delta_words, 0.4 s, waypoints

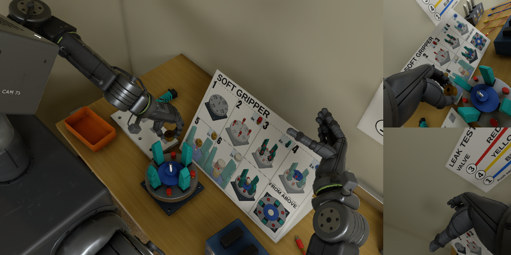R 229 553 454, -57 -17 80, 79 14 59, 81, tips 13 -10 103, 18 89 104, 3 90 105, -11 90 102, -24 88 86. L -59 791 608, 0 100 -1, -96 0 -27, 20, tips 13 -23 104, 20 -56 105, 5 -55 105, -9 -36 47, -18 -35 43. Base. Camera 998, 0 78 62, 100 0 0

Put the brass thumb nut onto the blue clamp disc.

R right 7 down 2 near 8 tipaway 0 L right 6 up 1 near 6 cw 1 close 15t502481493i499511497m500508497r500500500l500500500 B496419590
